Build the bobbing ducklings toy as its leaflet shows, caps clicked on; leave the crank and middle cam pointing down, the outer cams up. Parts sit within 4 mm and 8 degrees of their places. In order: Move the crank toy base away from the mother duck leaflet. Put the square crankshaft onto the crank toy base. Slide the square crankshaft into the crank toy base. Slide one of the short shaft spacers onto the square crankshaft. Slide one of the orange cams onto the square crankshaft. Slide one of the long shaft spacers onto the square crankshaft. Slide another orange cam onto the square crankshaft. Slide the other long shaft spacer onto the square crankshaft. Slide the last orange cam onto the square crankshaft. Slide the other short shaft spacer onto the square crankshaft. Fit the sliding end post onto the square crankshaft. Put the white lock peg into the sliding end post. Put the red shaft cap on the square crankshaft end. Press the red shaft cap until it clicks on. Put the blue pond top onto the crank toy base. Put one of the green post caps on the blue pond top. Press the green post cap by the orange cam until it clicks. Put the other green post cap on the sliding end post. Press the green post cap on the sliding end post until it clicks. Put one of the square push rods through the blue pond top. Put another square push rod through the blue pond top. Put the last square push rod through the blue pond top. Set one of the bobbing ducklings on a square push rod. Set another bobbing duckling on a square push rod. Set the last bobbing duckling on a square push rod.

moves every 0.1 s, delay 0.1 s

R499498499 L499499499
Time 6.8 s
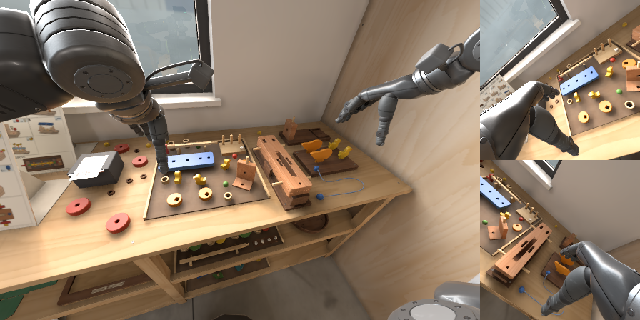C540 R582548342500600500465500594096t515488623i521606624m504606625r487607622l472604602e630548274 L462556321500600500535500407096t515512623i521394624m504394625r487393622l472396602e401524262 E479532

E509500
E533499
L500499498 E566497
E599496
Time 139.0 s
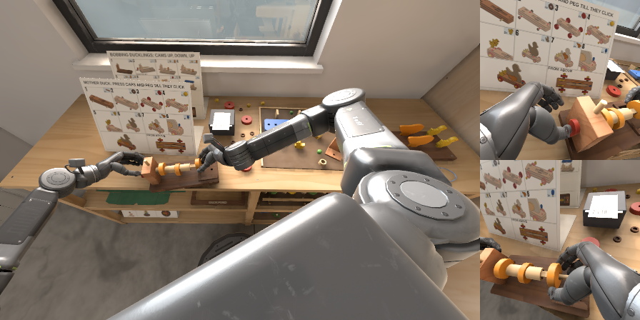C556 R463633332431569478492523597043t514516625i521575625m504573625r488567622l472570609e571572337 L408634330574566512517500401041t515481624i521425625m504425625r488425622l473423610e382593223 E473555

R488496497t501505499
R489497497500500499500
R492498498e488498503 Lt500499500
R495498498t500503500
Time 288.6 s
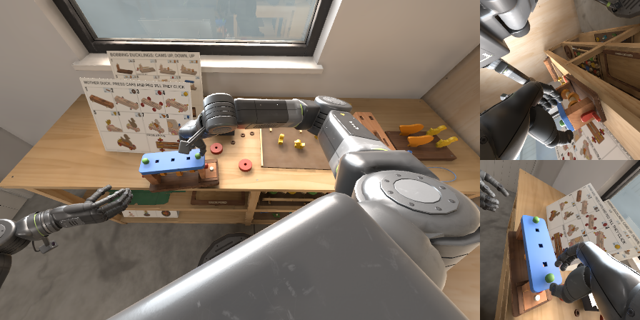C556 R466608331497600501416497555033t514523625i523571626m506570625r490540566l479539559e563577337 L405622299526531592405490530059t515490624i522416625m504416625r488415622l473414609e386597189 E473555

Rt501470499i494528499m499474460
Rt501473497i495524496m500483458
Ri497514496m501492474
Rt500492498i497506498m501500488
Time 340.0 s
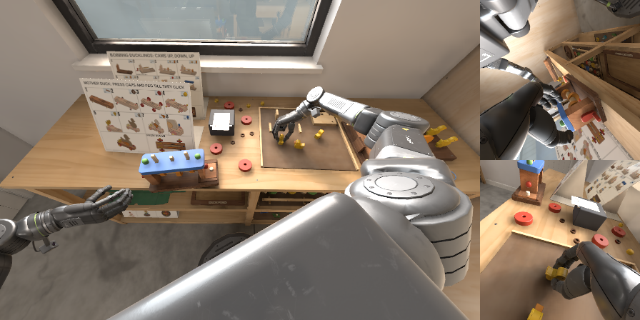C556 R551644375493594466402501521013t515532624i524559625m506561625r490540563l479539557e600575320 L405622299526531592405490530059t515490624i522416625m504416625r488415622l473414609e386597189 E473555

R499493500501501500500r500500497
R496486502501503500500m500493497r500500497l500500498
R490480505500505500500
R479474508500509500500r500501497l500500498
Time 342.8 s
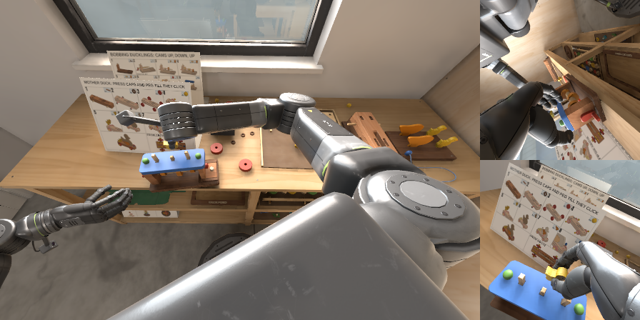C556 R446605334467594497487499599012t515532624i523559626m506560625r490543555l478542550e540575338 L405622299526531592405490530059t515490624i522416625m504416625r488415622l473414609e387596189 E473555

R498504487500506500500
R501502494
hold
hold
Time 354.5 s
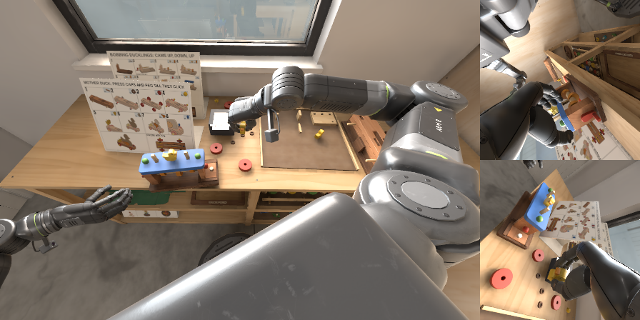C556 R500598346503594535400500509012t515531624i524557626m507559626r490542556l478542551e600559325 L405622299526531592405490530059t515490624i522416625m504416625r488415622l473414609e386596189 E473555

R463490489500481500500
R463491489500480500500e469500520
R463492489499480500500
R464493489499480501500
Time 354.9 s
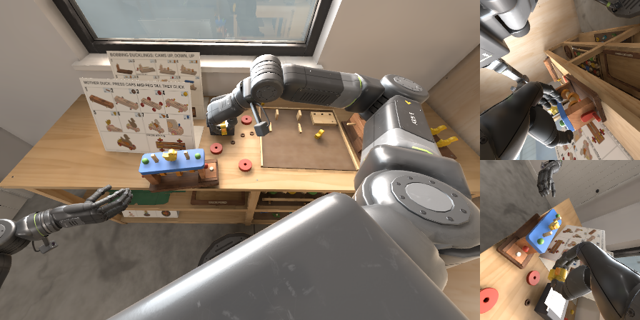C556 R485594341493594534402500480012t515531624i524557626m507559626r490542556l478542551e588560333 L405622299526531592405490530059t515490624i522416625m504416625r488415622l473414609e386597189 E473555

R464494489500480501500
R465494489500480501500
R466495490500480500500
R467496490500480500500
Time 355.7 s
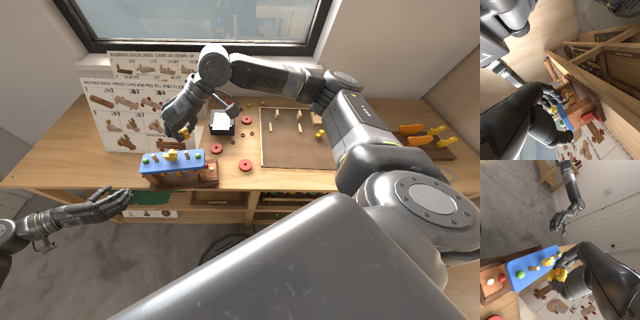C556 R458592333477594525426499433012t515531624i524557626m507559626r490542556l478542551e562562341 L405622299526531592405490530059t515490624i522416625m504416625r488415622l473414609e386597189 E473555

R473502492501480500500e464500502
R475503493500480500500
R477504493500480501500
R478504494500480501500
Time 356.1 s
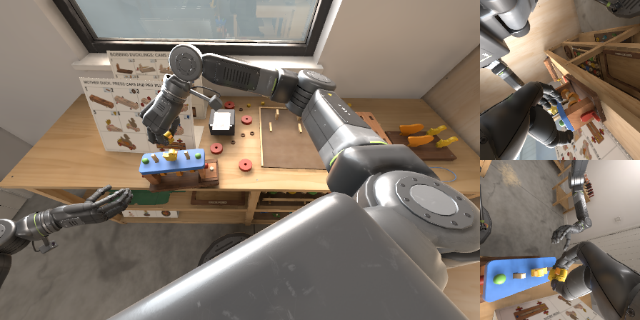C556 R446593330471594518448500415012t515531624i524557626m507559626r490542556l478542551e547563342 L405622299526531592405490530059t515490624i522416625m504416625r488415622l473414609e386596189 E473555

R480506494500480500500
R482508495500480500500
R484509495501480500500
R486510496501480500500
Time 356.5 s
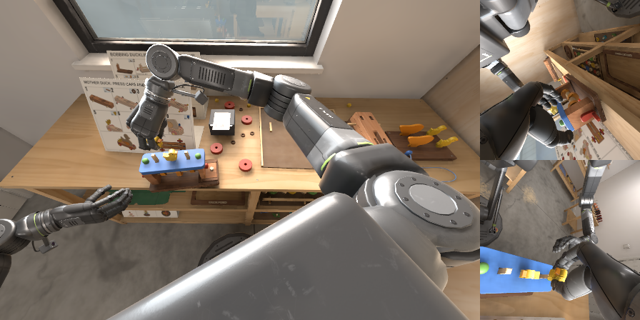C556 R438596327466594508474499403012t515531624i524557626m507559626r490542556l478542551e533565340 L405622299526531592405490530059t515490624i522416625m504416625r488415622l473414609e387596189 E473555

R488510497500481500500
R491510497500483500500
R494508498500487500500
R496505499501491500500
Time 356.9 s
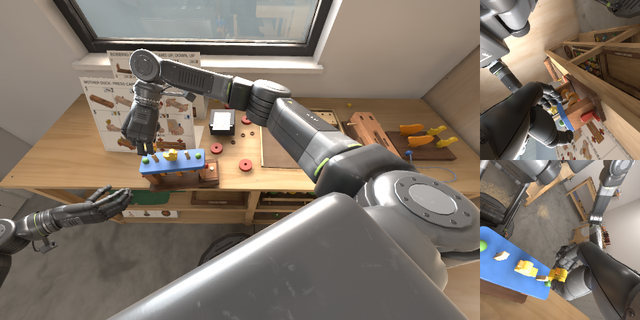C556 R432601326466594499502499400012t515531624i524557626m507559626r490542556l478542551e518565335 L405622299526531592405490530059t515490624i522416625m504416625r488415622l473414609e387596189 E473555

R499502499501495500500
R501500499
hold
hold
hold
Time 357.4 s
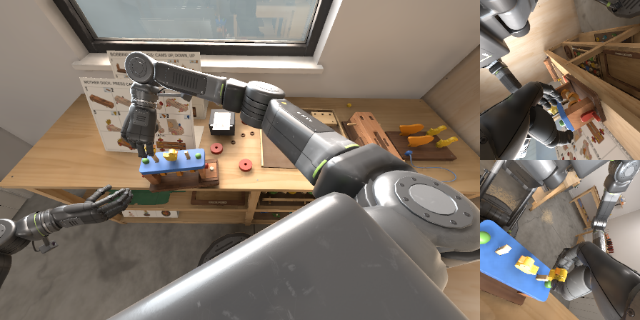C556 R432602326466594498506500400012t515531624i524557626m507559626r490542556l478542551e516565334 L405622299526531592405490530059t515490624i522416625m504416625r488415622l473414609e387596189 E473555

hold
R502498499
hold
hold
R502499500
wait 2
R501501500499500500500
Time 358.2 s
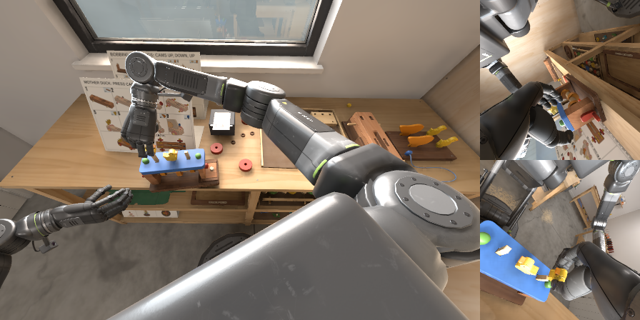C556 R432601326466594498506500400012t515531624i524557626m507559626r490542556l478542551e517565334 L405622299526531592405490530059t515490624i522416625m504416625r488415622l473414609e387596189 E473555

R501502501499499500500
R501504501
R501506501
R502507501e499500500
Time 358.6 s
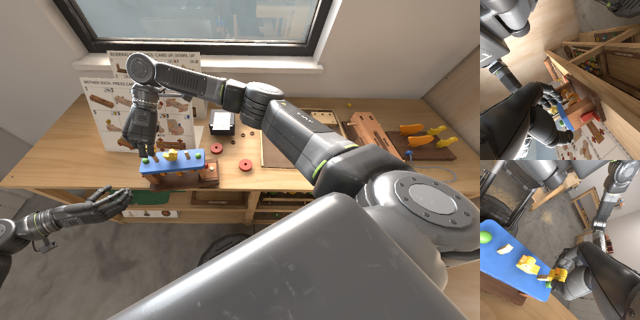C556 R432603326466594497507499400012t515531624i524557626m507559626r490542556l478542551e516566334 L405622299526531592405490530059t515490624i522416625m504416625r488415622l473414609e387596189 E473555

R502506501
R501503500500500500500
R501503499
R501501499
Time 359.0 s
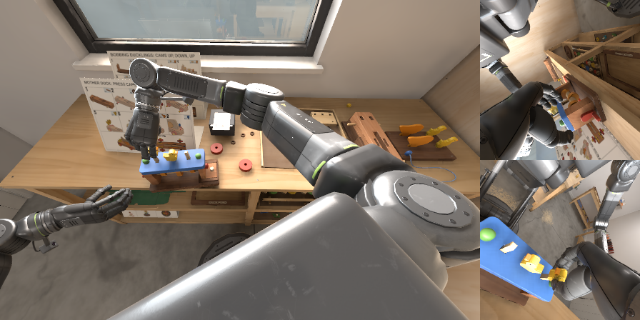C556 R432606326466594497507499400012t515531624i524557626m507559626r490542556l478542551e516566334 L405622299526531592405490530059t515490624i522416625m504416625r488415622l473414609e387597189 E473555

hold
hold
hold
R501501499t501511498i499493498m499495498r500501500
R501503499t500504499i500498499m500498499r500501500
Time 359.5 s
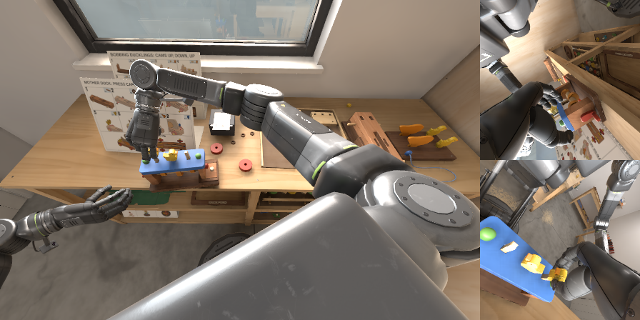C556 R432606326466594497507499400012t515530624i524557626m506559626r490542556l478542551e516567334 L405622299526531592405490530059t515490624i522416625m504416625r488415622l473414609e387597189 E473555

R501504499t500499500i500501500m500501500r500499500
R501503499i500502500r500499500
R501502499t500499500i500502500m500502500
Rt500498500i500503500m500503500
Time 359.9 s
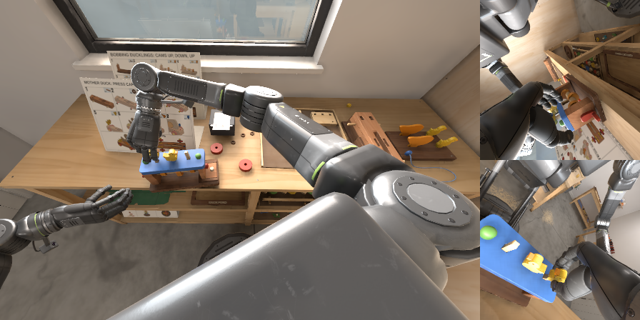C556 R432608326466594497507499400016t515529624i524559626m507560626r490542556l478542551e516568333 L405622299526531592405490530059t515490624i522416625m504416625r488415622l473414609e387597189 E473555

R502497499t500494500i500507500m500507500r500500501l500499501
R502492499t500494500i500509500m500508500r500498503
R502486500t500497500r500499506l500498505
R504480501500503500500t500501500l500499504
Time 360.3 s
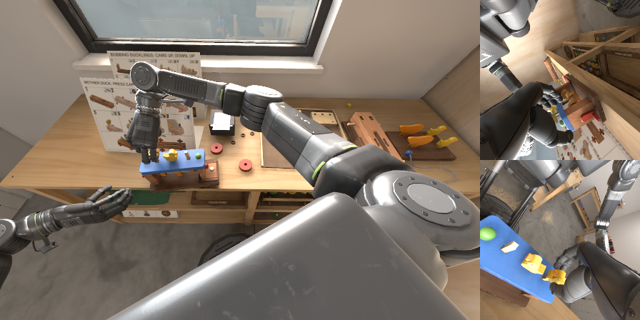C556 R432606326466594497507499400030t515523624i524568626m507568626r490540559l478540553e516567334 L405622299526531592405490530059t515490624i522416625m504416625r488415622l473414609e387597189 E473555

R507477501500506500500r500500503l501498504
R512477503501511499500r500500502l501499504
R517480504501514498500r500500502l501500504
R522483506501518497500e532492512
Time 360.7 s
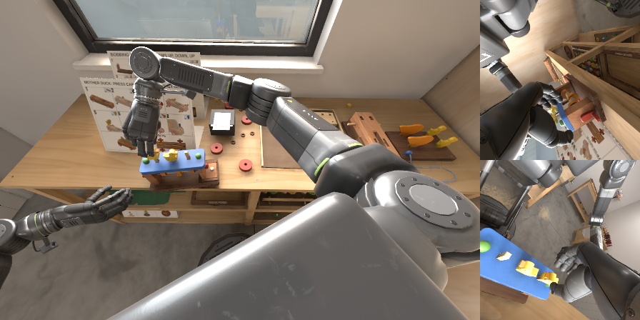C556 R436597327468595502493500400029t515525624i524569626m507569626r490540563l479539558e523564337 L405622299526531592405490530059t515490624i522416625m504416625r488415622l473414609e387597189 E473555

R526485507501519497500t500498500i500502500m500502500r500500502e537491512
R531488509501520497500r500500502
R535492510501520497500
R540494512501520497500
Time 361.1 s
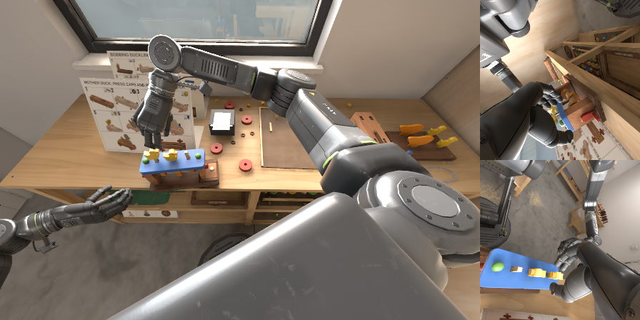C556 R446593331473596511469502405032t515523624i524571626m507571626r490540565l479539560e535561341 L405622299526531592405490530059t515490624i522416625m504416625r488415622l473414609e387597189 E473555

R543496513501520497500
R546499515500520497500
R548501515500520497500e551494497
R550503516500520496500
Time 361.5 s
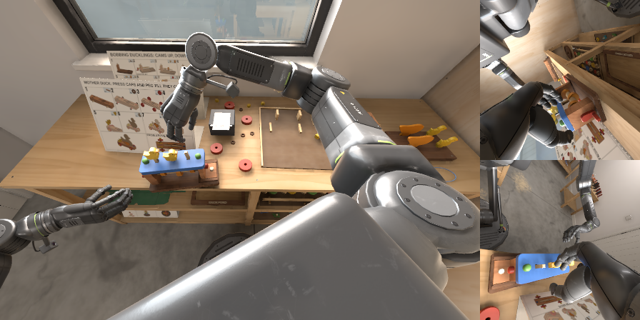C556 R463592337481596519444505417033t515523625i524571626m507571626r490541566l479539560e554561342 L405622299526531592405490530059t515490624i522416625m504416625r488415622l473414609e386597189 E473555

R552503517500520496500
R554506518499519497500
R553507518499518497500
R554509518499518496500
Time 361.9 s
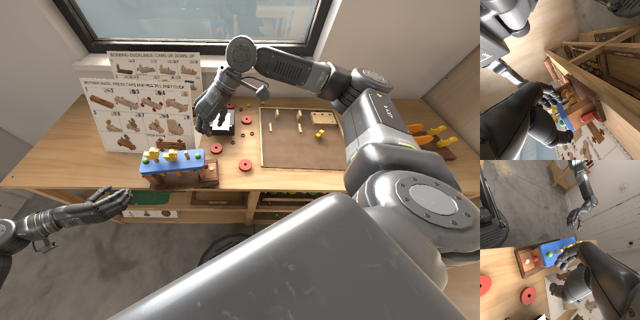C556 R487595345493597522422508438033t515523625i524571626m507571626r490541566l479539560e581560336 L405622299526531592405490530059t515490624i522416625m504416625r488415622l473414609e386597189 E473555

R553509518499518497500
R554510518499518497500e545493474
R554512518498518497500e541492473
R552512518498517497500e534493474
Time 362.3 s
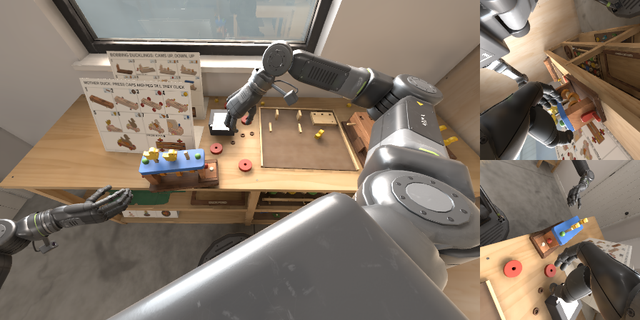C556 R506599351501598521410511457033t515523625i524571626m507571626r490541566l479539560e595558328 L405622299526531592405490530059t515490624i522416625m504416625r488415622l473414609e386597189 E473555

R552513518498517497500e533494472
R552513519499517497500e530493472
R551514518498517497500e525493474
R551515518498517497500
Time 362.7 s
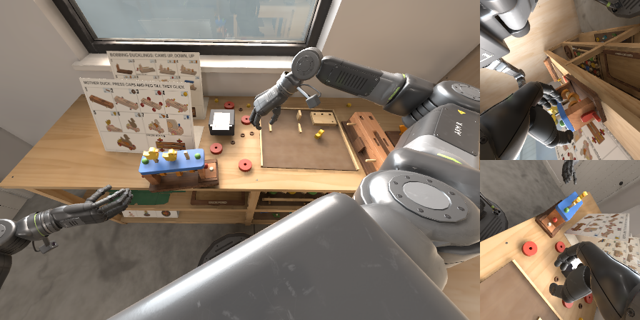C556 R531605360511598517402514483033t515523625i524571626m507571626r490541566l479539560e611555315 L405622299526531592405490530059t515490624i522416625m504416625r488415622l473414609e386597189 E473555

R551515519498517498500
R551516519498518498500
R551517519498518498500
R551518518497519497500
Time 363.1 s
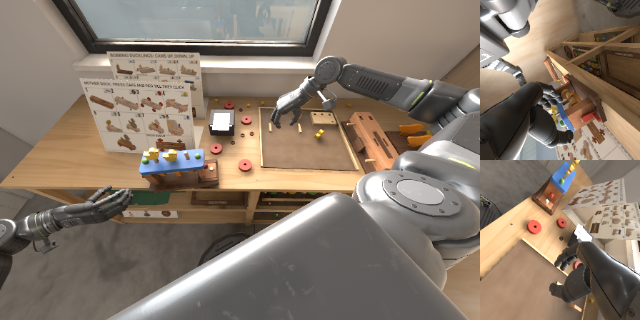C556 R552612367517598510402516508033t515523625i524571626m507571626r490541566l479539560e618552306 L405622299526531592405490530059t515490624i522416625m504416625r488415622l473414609e386597189 E473555

R550518518497519498500
R548518518497519498500
R546518517497519498500
R544518517497520498500
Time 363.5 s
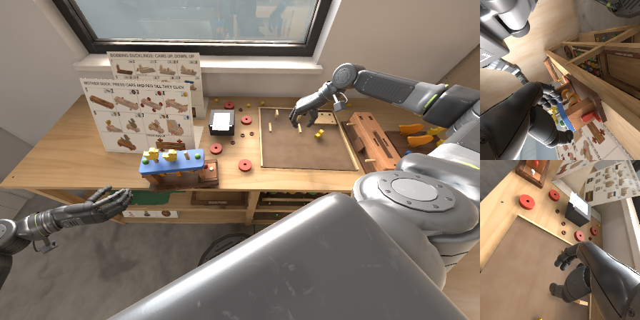C556 R570619373520598501406519530033t515523625i524571626m507571626r490541566l479539560e620551303 L405622299526531592405490530059t515490624i522416625m504416625r488415622l473414609e386597189 E473555

R542519516497520499500
R539518515498520499500
R535518513497520499500
R530516511497520499500
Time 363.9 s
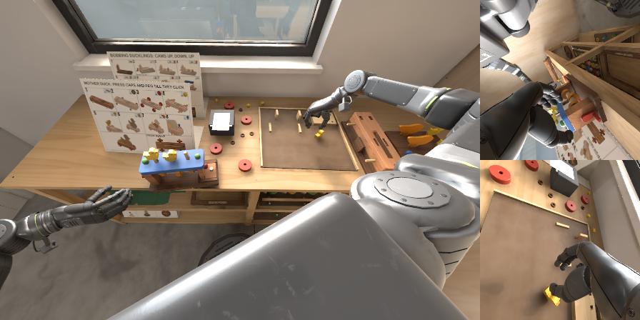C556 R587627379520598491419522554033t515523625i524571626m507571626r490541566l479539560e620551303 L405622299526531592405490530059t515490624i522416625m504416625r488415622l473414609e386597189 E473555

R526516510497520499500
R521514508498518500500
R517512506498515500500
R511508504498511500500
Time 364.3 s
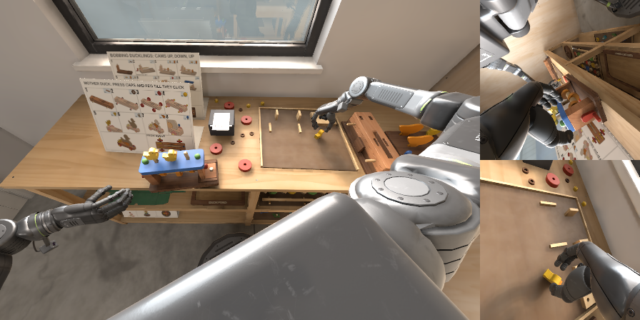C556 R597633383516597482436525573033t515523625i524571626m507571626r490541566l479539560e618553304 L405622299526531592405490530059t515490624i522416625m504416625r488415622l473414609e386597189 E473555

R505504503499507500500
R501501501
R500500500500501499500
hold
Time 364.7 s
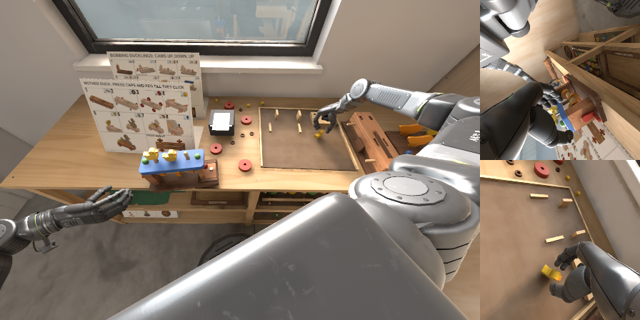C556 R600635384515597479443526578033t515523625i524571626m507571626r490541566l479539560e618554305 L405622299526531592405490530059t515490624i522416625m504416625r488415622l473414609e386597189 E473555

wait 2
R499498500
hold
R498498500
R497498500
hold
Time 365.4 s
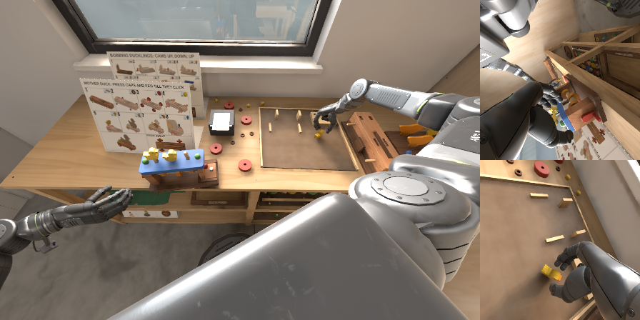C556 R600635383515597479443526578033t515523625i524571626m507571626r490541566l479539560e618554305 L405622299526531592405490530059t515490624i522416625m504416625r488415622l473414609e386597189 E473555

hold
hold
R499504500
R499509500500501500500
R499515500
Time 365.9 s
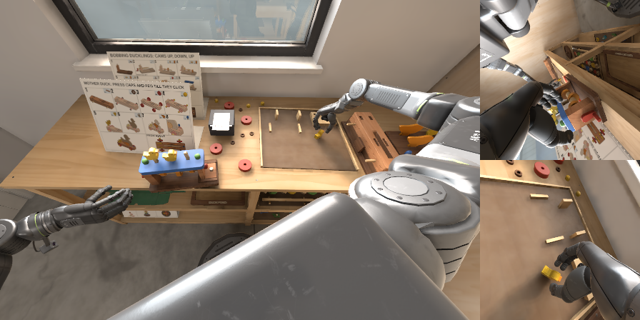C556 R599636384515597479443526578033t515523625i524571626m507571626r490541566l479539560e617555306 L405622299526531592405490530059t515490624i522416625m504416625r488415622l473414609e386597189 E473555

R499518500
R499516499
R499510500t500504500i500495500m500496500
R499505500t500506500i500493500m500494500
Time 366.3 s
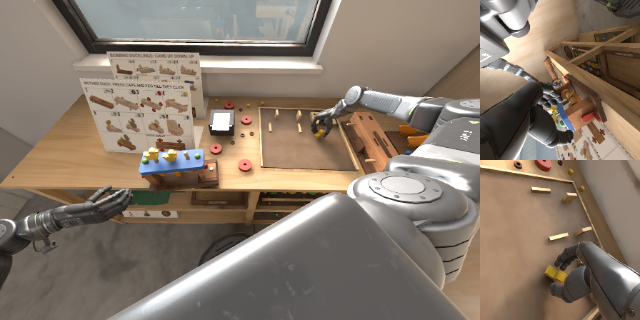C556 R599643383515597478443526578033t515523625i524571626m507571626r490541566l479539560e616557307 L405622299526531592405490530059t515490624i522416625m504416625r488415622l473414609e386597189 E473555

R499503500i500493500m500494500
Rt500505500i500493500m500494500
Rt500505500i500493500m500494500
Ri500493500m500494500
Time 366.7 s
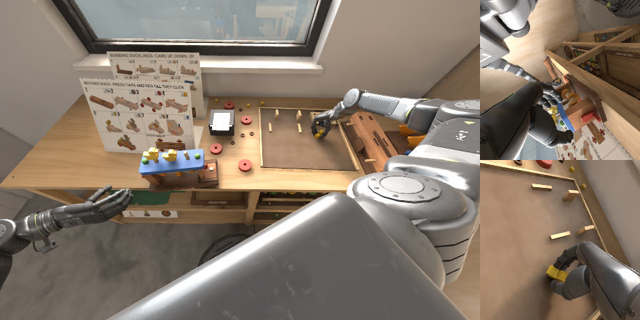C556 R599644384515597479443526578018t515529625i524562626m507564626r490541566l479539560e616557308 L405622299526531592405490530059t515490624i522416625m504416625r488415622l473414609e386597189 E473555

Rt501500500i500492499m500494499
Rt501505498i499496498m500497498
Rt501512497i499495498m499496498r500500498l500500498
Rt502519494i498495497m499496497r500500497
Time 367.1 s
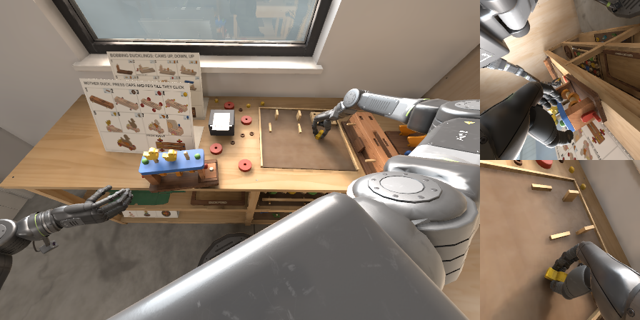C556 R599644384515597479443526578015t515529625i524558626m507560625r490541566l479539560e616557308 L405622299526531592405490530059t515490624i522416625m504416625r488415622l473414609e386597189 E473555

Rt502517495i498493497l501500497
Ri498491497m500493497r500500497
Rr500500497l501500498
Rt501514496l500500498
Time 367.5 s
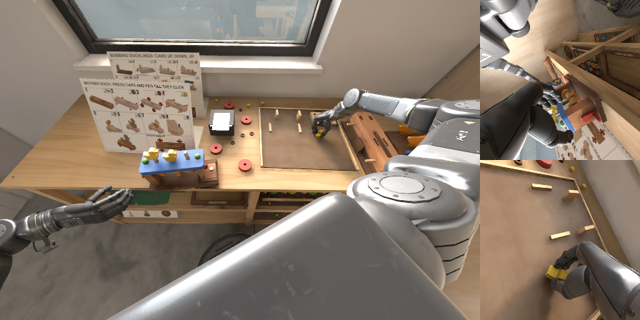C556 R599644384515597479443526578013t515532624i524560626m506561625r490540563l479539557e616557308 L405622299526531592405490530059t515490624i522416625m504416625r488415622l473414609e386597189 E473555

R499500500r500500497l500500498
hold
Rr500501497l500501498
hold
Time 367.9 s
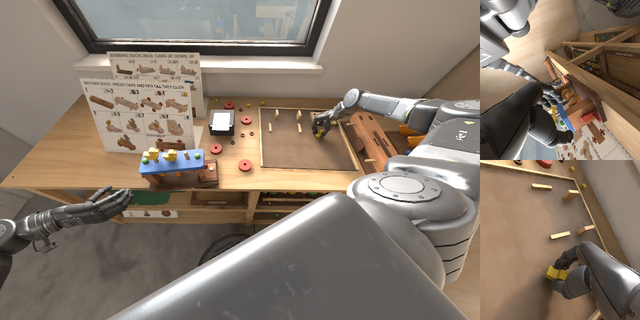C556 R599644384515597479443526578013t515532624i524559626m507560625r491541558l479540554e616557308 L405622299526531592405490530059t515490624i522416625m504416625r488415622l473414609e386597189 E473555

hold
R499497500r499501498l500501498
R498494499500501500500
R494487498501502500500
R488481496501503500500
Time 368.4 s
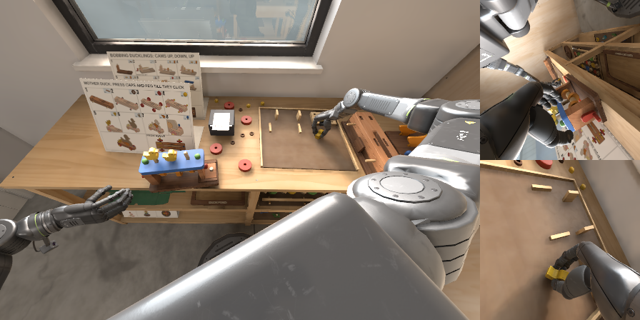C556 R599643383515597478444526579013t514532624i524559626m507560625r490542556l478541552e617556307 L405622299526531592405490530059t515490624i522416625m504416625r488415622l473414609e386597189 E473555

R477476492500504499500r500501499
R467475488499505499500
R457475485499506500500
R453477483500506500500
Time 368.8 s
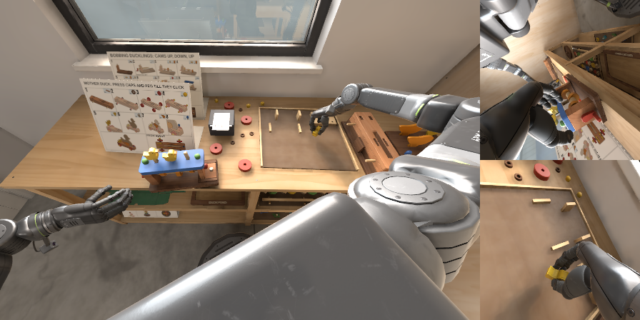C556 R591635380514597478448526581013t514532624i524559626m507560625r490542556l478541551e619553304 L405622299526531592405490530059t515490624i522416625m504416625r488415622l473414609e386597189 E473555

R451480482500506500500
R450480482500505500500
R450481482499505501500
R449481482499505501500
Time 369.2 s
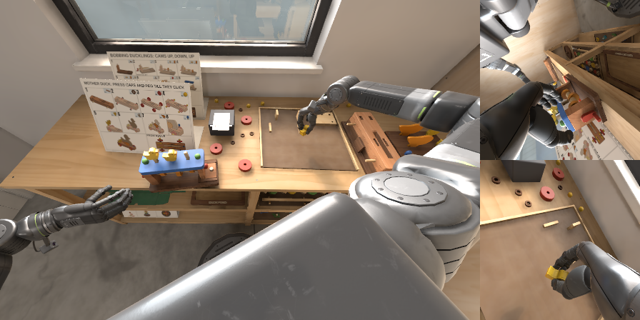C556 R569626372512597477455526586013t514532624i524559626m507560625r490542556l478541551e619552303 L405622299526531592405490530059t515490624i522416625m504416625r488415622l473414609e386597189 E473555

R450483482499505500500
R450484482500504500500e489506518
R449484482500504500500
R448483482500504500500
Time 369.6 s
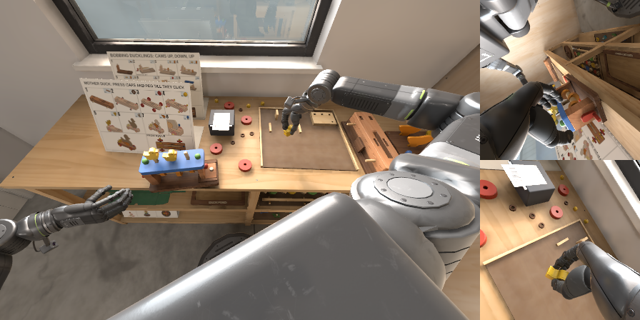C556 R551620366511597476461526588013t514532624i524559626m507560625r490542556l478541551e617554308 L405622299526531592405490530059t515490624i522416625m504416625r488415622l473414609e386597189 E473555

R449484481499504500500
R450485482499504500500
R449485481500503500500
R449486481500503500500
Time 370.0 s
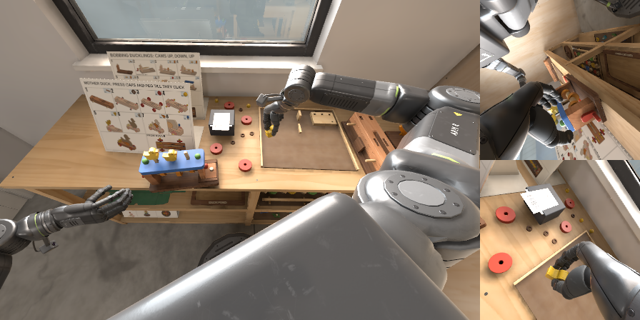C556 R528613357509597476466526590013t514532624i524559626m507560625r490542556l478541551e605559321 L405622299526531592405490530059t515490624i522416625m504416625r488415622l473414609e386597189 E473555

R449486481500504500500e460506531
R449486481499504500500e454502531
R449487481499504500500
R450488482499504500500
